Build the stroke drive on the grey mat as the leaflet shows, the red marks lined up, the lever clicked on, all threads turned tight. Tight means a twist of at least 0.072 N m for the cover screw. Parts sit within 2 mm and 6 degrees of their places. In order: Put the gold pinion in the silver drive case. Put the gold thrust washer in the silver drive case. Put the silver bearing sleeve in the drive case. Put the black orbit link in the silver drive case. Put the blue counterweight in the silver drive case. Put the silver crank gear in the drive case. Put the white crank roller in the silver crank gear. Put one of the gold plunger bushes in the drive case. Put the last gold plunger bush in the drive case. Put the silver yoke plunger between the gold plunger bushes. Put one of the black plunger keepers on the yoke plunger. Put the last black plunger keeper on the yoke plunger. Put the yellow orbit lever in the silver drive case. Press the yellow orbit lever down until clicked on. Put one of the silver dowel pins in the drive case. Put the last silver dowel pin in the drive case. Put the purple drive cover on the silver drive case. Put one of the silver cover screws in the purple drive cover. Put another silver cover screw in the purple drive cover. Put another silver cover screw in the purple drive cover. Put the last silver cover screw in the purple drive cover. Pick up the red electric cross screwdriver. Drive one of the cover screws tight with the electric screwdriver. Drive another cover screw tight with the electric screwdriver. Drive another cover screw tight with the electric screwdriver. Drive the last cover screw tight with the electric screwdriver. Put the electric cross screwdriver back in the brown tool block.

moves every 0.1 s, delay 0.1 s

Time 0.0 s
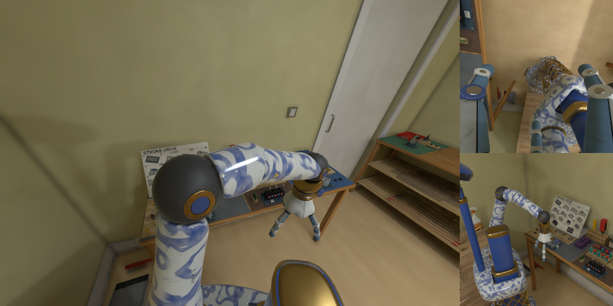C532 R549620332500600500493500400142t500418647i571541647m429541647e481537292 E415533

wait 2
B500500499
R499500501 B500500498
R498500501500499500500 B500500497
R498500501 B500500496
R498499502500499500500 B500499495
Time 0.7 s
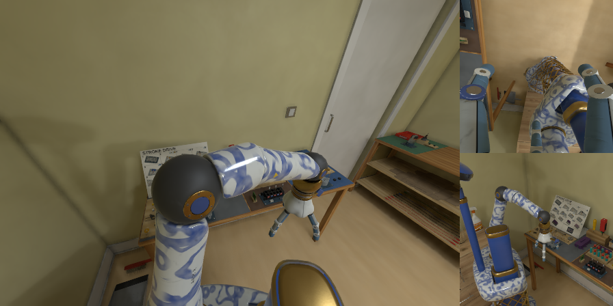C532 R548621332500600500494500400142t500418647i571541647m429541647e481537292 E415533

R498499503500499500500 B501499495
R498500503500499500500 B501500494
R497500502500498500500 B500500493
R496500502 B500499492
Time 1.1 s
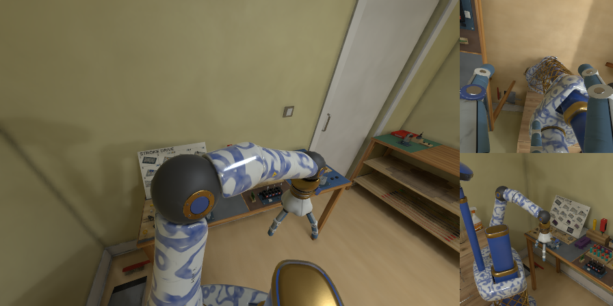C532 R548620333500600500495500400142t500418647i571541647m429541647e481537291 E415533

R496500504500498500500 B500499491
R495500504500498500500 B501499490
R495500504500498500500 B501499489
R495500504500498500500 B501499488
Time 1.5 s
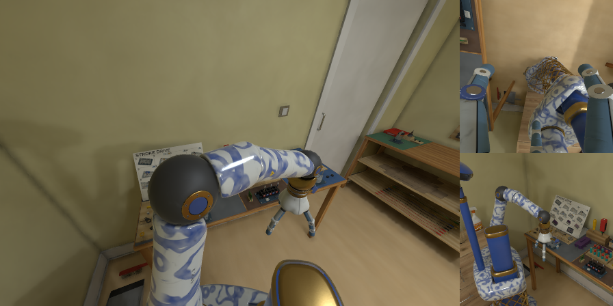C532 R546620334500600500499500400142t500418647i571541647m429541647e480536291 E415533

R495500504500497500500 B500499488
R495500504500497500500 B500499487
R494500505500497500500 B501499486
R493499505500497500500 B501499485
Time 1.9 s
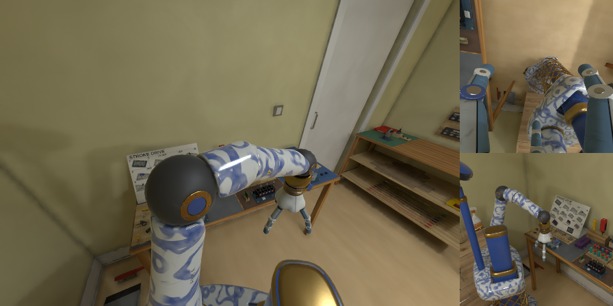C532 R543621336500600500503500400142t500418647i571541647m429541647e479536291 E415533

R493499505500497500500 B501499485
R494500505500497500500 B501499484
R492500505500497500500 B501498483
R491499506500497500500 B501498482
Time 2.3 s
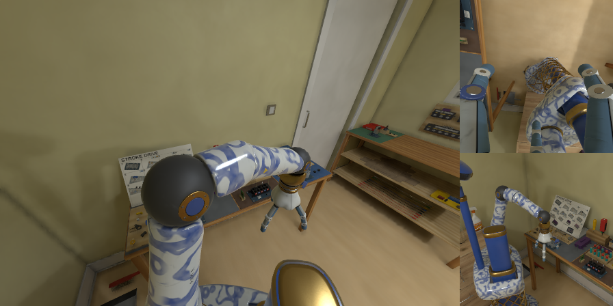C532 R540621339501600500508500400142t500418647i571541647m429541647e479536290 E415533

R492500506500496501500 B501499482
R492500505500496501500 B501499482
R491500505500496500500 B501498481
R490500506500496500500 B501498480
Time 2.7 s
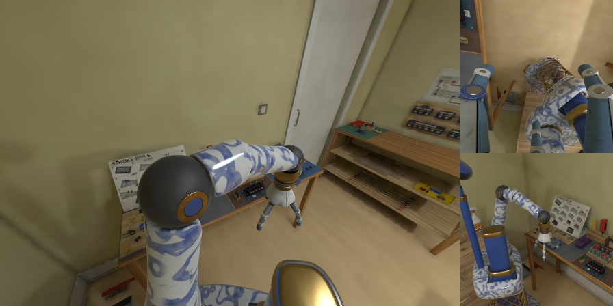C532 R537620341500600500513500401142t500418647i571541647m429541647e478536290 E415533

R490500506500496500500 B501498480
R490500505500496500500 B501498479
R490500506500496500500 B501499478
R490499506500496500500 B501499478
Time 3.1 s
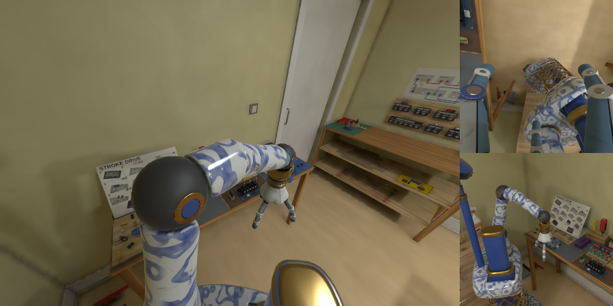C532 R532621343500600500520500402142t500418647i571541647m429541647e477535288 E415533

R489499505500495500500 B501498478
R488500505500495500500 B501498478
R488500506500495500500 B501498477
R489500505500496500500 B501498476
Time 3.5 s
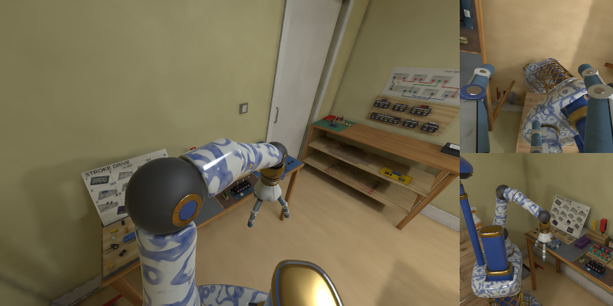C532 R527620346500600500527500404142t500418647i571541647m429541647e476535287 E415533

R488500505500496501500 B501498476
R488500505500495501500 B501498476
R488499504501495500500 B501498476
R488500504501495500500 B501498476
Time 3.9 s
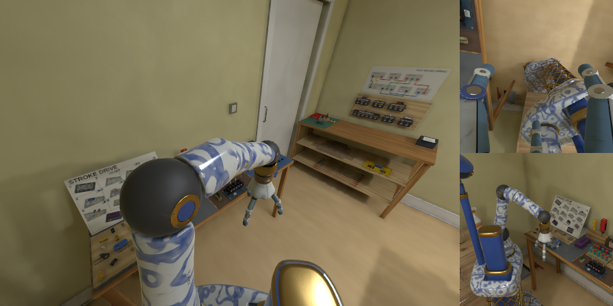C532 R522620348500600500534500406142t500418647i571541647m429541647e475535286 E415533

R487500504500495500500 B502498476
R487500504500495500500 B502498476
R487500504500495500500 B501498475
R487499503500495500500 B501498475
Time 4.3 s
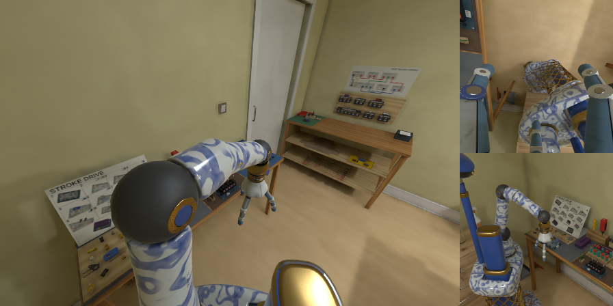C532 R516621350500600500541500409142t500418647i571541647m429541647e474534284 E415533

R487500503500495500500 B501498475
R486500503500495500500 B501498475
R487500503500495501500 B501498475
R487500502500495501500 B501498475
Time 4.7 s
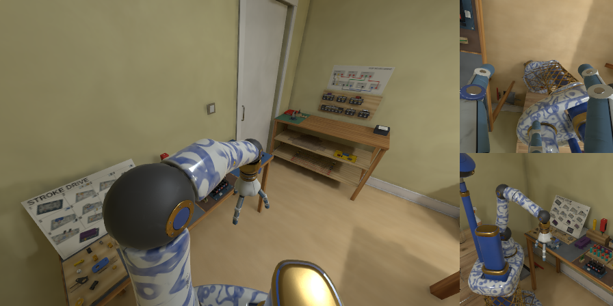C532 R510620351500600500548500412142t500418647i571541647m429541647e473534282 E415533

R486500502500495500500 B502498476
R487499502500495500500 B502498476
R487499502500495500500 B501498475
R487500502500495500500 B501498476
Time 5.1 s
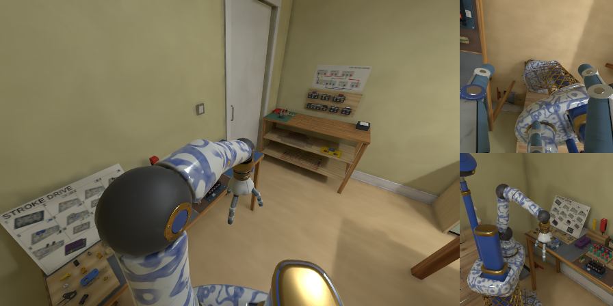C532 R504620352500600500555500416142t500418647i571541647m429541647e473534280 E415533

R487500501500495500500 B501498476
R487500500500496500500 B501498477
R488500500500496500500 B501498477
R488500501500495501500 B501498477
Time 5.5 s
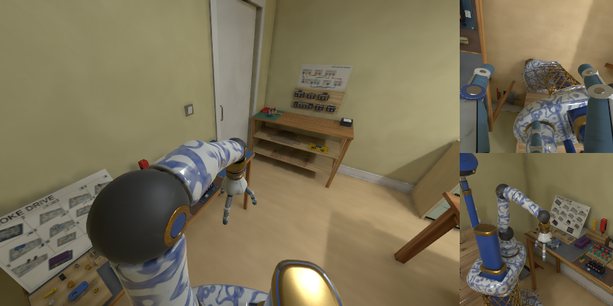C532 R499620352500600501560500420142t500418647i571541647m429541647e472533279 E415533

R487500501499495501500 B501498477
R488500500499496500500 B501498478
R488500500500496500500 B501498478
R488499499500496500500 B501499479
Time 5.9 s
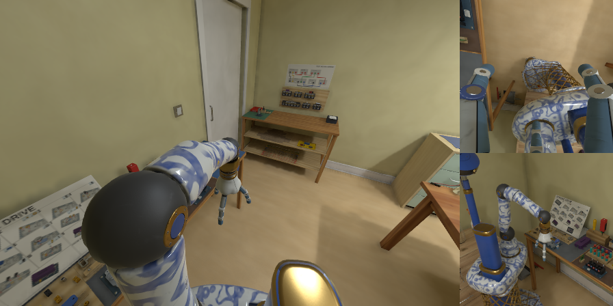C532 R493621352500600500566500425142t500418647i571541647m429541647e472533278 E415533

R489499499500496500500 B501499479
R489500499500496500500 B501498479
R489500500500496500500 B501498480
R490500499500496500500 B501498481
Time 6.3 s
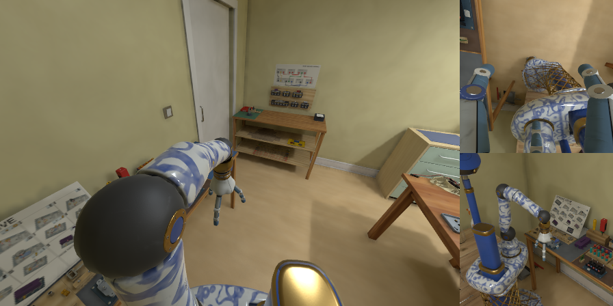C532 R488620352500600500570500429142t500418647i571541647m429541647e472533276 E415533

R490500498500496501500 B501499482
R490500499500496501500 B501499482
R491500499500497500500 B501499482
R491500499500497500500 B501498483
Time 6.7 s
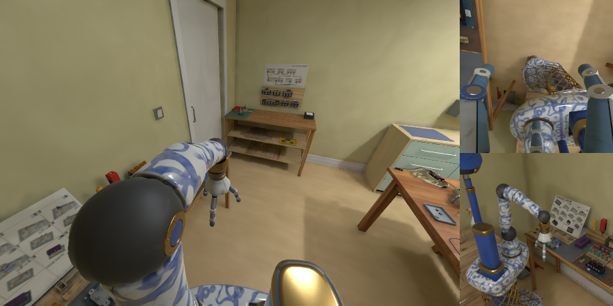C532 R484620351500600500575500433142t500418647i571541647m429541647e472533275 E415533

R491499499500497500500 B501498484
R492499498500497500500 B501499485
R492500498500497500500 B501499485
R492500498500497500500 B501499486
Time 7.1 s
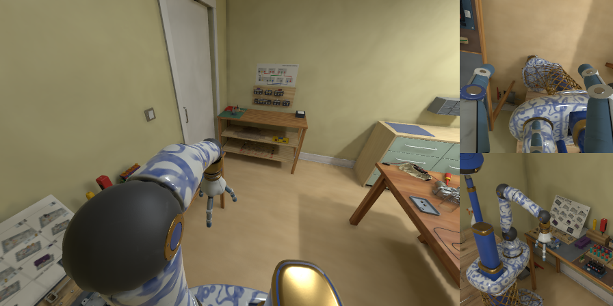C532 R481620351500600500577500436142t500418647i571541647m429541647e472533273 E415533

R493500499500497500500 B501499487
R494500499500498500500 B500499488
R494500498500498500500 B500499488
R495500499500498501500 B501499489
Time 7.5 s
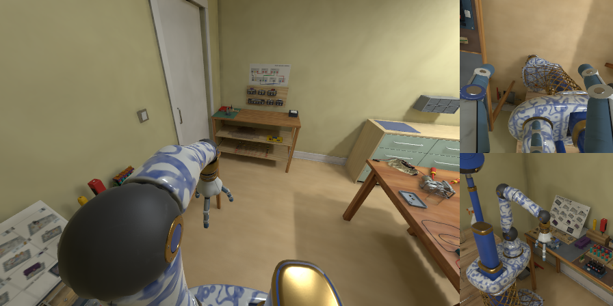C532 R477620350500600500580500440142t500418647i571541647m429541647e472533273 E415533

R495500499500498500500 B501499491
R495500499500498500500 B500499492
R496499499500498500500 B500500492
R497499499 B500500492
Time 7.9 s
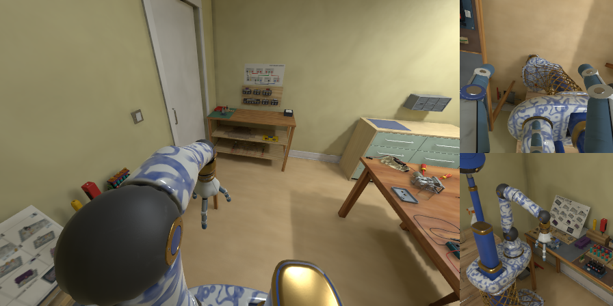C532 R475621349500600500582500443142t500418647i571541647m429541647e472533272 E415533

R496500499500499500500 B501499493
R497500499 B501499495
R498500500500499500500 B500500496
R498500499 B500500496
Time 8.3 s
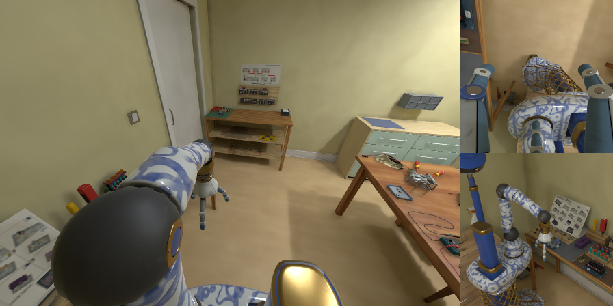C532 R474620349500600500583500444142t500418647i571541647m429541647e472533271 E415533

hold
R499500500 B500500498
hold
hold
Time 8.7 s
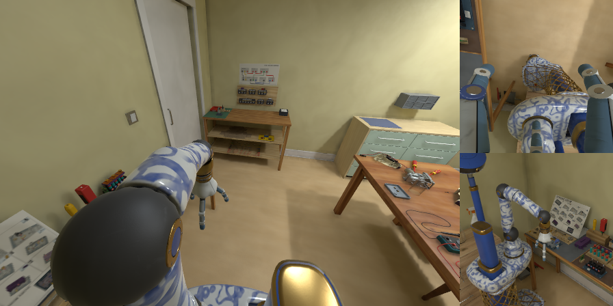C532 R473621349500600500583500444142t500418647i571541647m429541647e472533271 E415533

hold
hold
E508503
E529510
E560521
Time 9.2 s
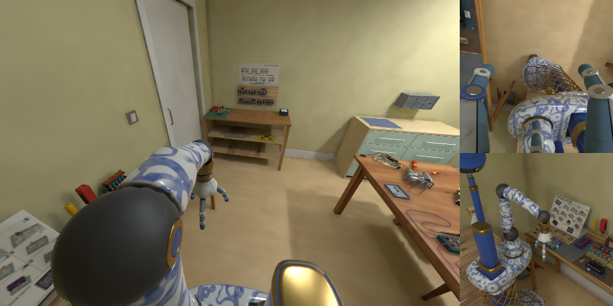C533 R474620349500600500583500444142t500418647i571541647m429541647e473533271 E415533

E593532
E620541
E639548
E648551
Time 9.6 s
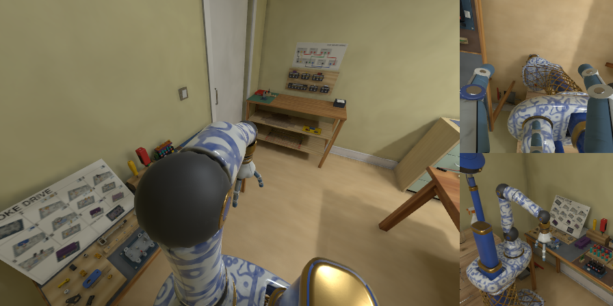C539 R515618351500600500559500419142t500418647i571541647m429541647e488530278 E435540

E644550
E631545
E606537
E574526
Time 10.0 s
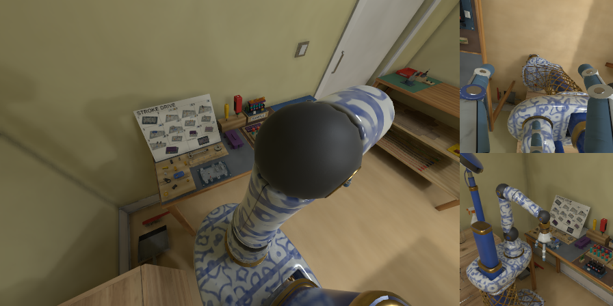C550 R577615325500600500507500400142t500418647i571541647m429541647e515527278 E467551

hold
hold
hold
hold
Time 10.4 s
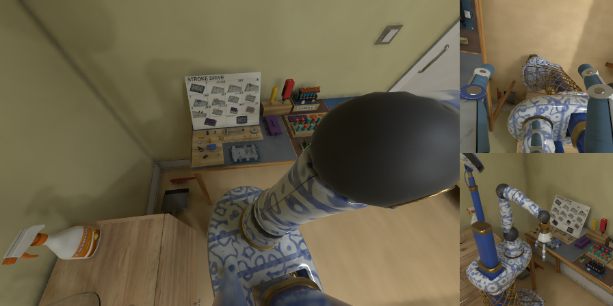C557 R601613297500600500475500403142t500418647i571541647m429541647e528525272 E485557

hold
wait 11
R490502507500498500500t500504500i496498500m504498500
R480504516500496500500t500510500i492495500m508495500
R470505523500493500500t500512500i490494500m510494500
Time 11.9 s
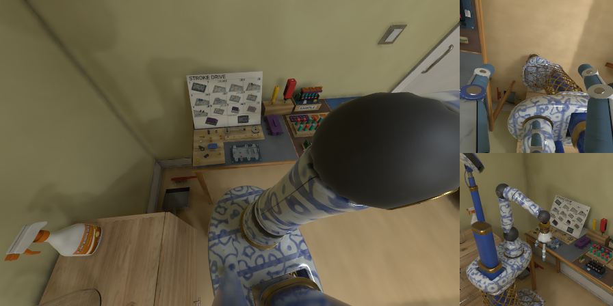C557 R600613297500600500475500403142t500419647i570540647m430540647e527525271 E486557

R462507529500490500500t500510500i491495500m509495500
R455509535500486500500t500507500i491495500m509495500
R451510538500483501500t500506500i491495500m509495500
R449510539501481501500t500505500i491495500m509495500
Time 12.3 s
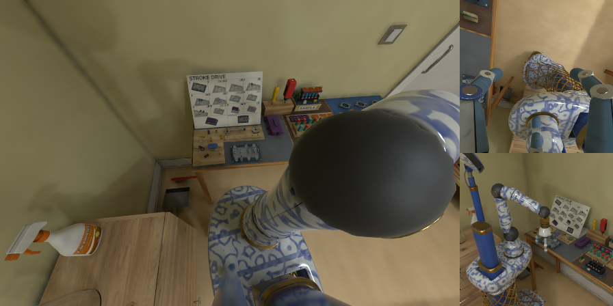C557 R587616308501600499487500401121t500431647i559534647m441534647e521526266 E486557

R448510540501479501500t500506500i491495500m509495500
R447510540500478501500t500507500i491495500m509495500
R448510541500477502500t500508500i490494500m509495500
R448510540501477502500t500508499i490494499m510494499
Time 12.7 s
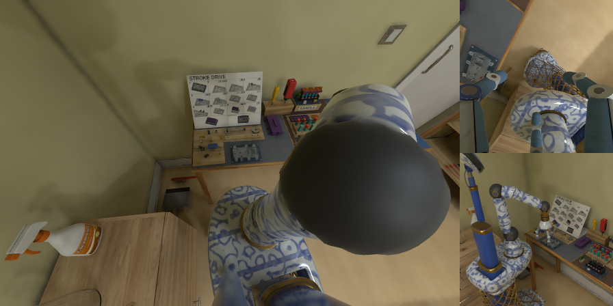C557 R561621327502600499521499402098t500440647i548528647m452528647e519526265 E486557

R448510540501476501500t500508500i490494496m510494496
R448510540501476501500t500508500i490494491m510494492
R449510540501477502500t500508500i489494487m510494488
R448510540501477502500t500510495i490494489m510494489
